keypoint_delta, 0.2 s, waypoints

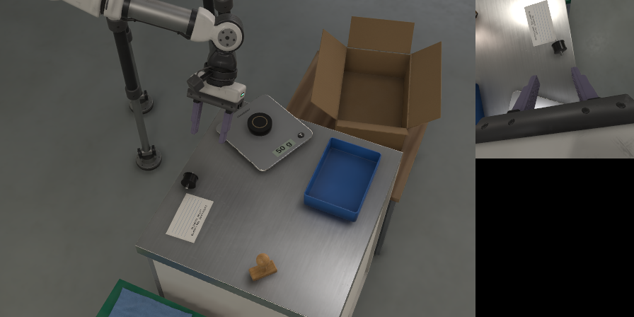R -101 1047 846, -22 88 -43, -92 -4 39, 55. Camera 1885, -3 80 59, 100 4 0

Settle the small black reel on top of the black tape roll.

R459508465526510525520513510
